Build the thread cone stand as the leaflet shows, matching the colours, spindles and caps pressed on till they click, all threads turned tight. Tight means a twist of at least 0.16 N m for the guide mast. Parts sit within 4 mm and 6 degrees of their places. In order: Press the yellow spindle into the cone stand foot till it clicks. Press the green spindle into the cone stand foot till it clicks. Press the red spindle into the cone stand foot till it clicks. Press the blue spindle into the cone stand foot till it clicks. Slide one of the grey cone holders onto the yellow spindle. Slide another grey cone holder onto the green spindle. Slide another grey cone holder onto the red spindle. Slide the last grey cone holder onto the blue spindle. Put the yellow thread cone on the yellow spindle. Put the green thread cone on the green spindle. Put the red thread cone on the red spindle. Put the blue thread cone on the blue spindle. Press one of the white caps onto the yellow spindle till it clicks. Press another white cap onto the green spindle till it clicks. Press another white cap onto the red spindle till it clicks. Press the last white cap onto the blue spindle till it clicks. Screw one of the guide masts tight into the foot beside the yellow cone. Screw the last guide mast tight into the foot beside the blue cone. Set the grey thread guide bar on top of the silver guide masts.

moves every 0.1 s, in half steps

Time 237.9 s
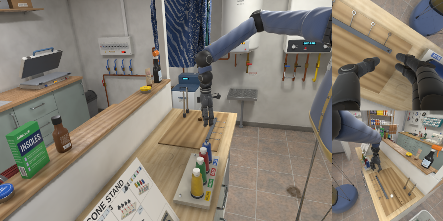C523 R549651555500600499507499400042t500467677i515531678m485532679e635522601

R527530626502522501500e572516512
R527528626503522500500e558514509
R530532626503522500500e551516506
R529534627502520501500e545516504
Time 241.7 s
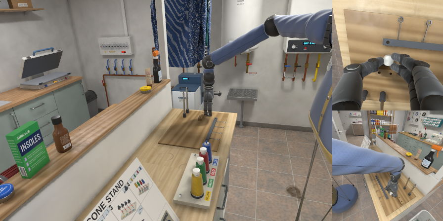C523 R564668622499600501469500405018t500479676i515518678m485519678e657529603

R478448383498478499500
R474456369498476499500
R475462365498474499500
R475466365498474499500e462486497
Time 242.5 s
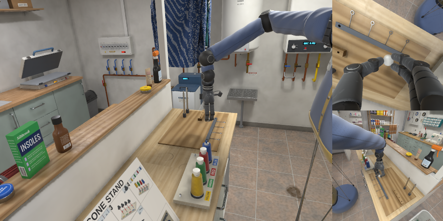C523 R553653568500600501505501400018t500479676i515518678m485519678e645523602

R473468364498476499500e420484487
R474468365498476499500e415484483
R474466365498474499500e409482478
R476468363498474499500e402486473
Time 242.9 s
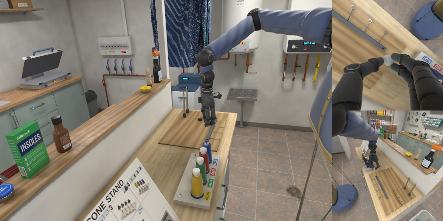C523 R548646540500600501523501403018t500479676i515518678m485519678e626519599

R474468362498474499500e399488468
R476472363497474500500e396488459
R478476367498476499500e397488457
R480480384498478499500e407490457
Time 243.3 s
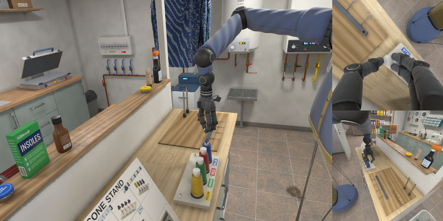C523 R542641512500600501541501409018t500479676i515518678m485519678e602515590

R484490405498482499500e425498463
R490504437497488500500e452508471
R495510464
R499508484
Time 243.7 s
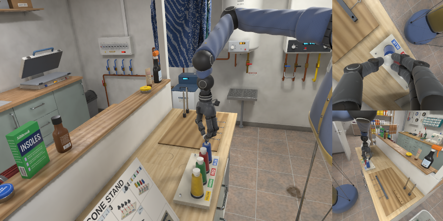C523 R540641498500600501549501413018t500479676i515518678m485519678e589515582

R500500493500498500500
R500498497500498500500
R500498497
Rt500512495i500491497m500491497
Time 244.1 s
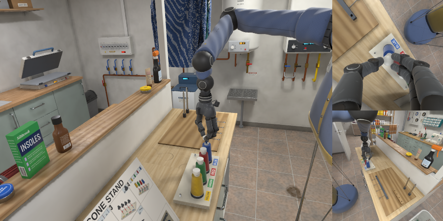C523 R539642497500600500550500413018t500479676i515518678m485519678e588516582

R502502494t500513495
R502506494
R501508496
R501508496
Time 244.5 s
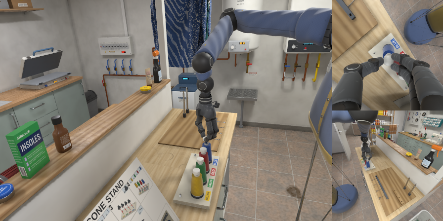C523 R539643497500600500550500413017t500479676i515518678m485519678e588517582

R502510497
R502512497
R502514497
R502516497
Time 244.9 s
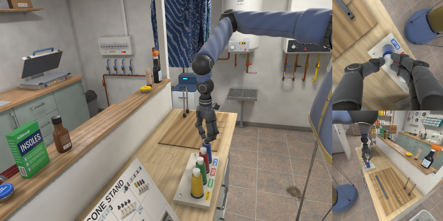C523 R539645497500600500550500413013t500482675i515517677m485518677e587518582

R502516497t500505499i500494499m500495499
R501520496
hold
Rt500504499i500495499
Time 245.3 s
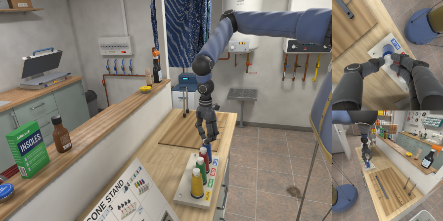C523 R539646497499600500550501413013t500482675i515517677m485518677e587519582

R502514497t500502500i500497499m500497499
R502508497
R501502498
R502500497
R502500497
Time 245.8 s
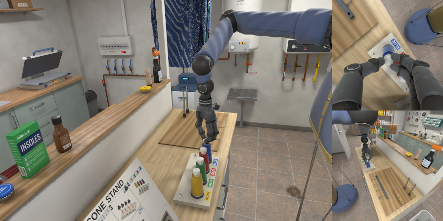C523 R539646497500600500550500413014t500481675i515518677m485518677e588519582

hold
hold
Rt500501500i500498500m500498500
R501504496t500500499i500499500m500499500
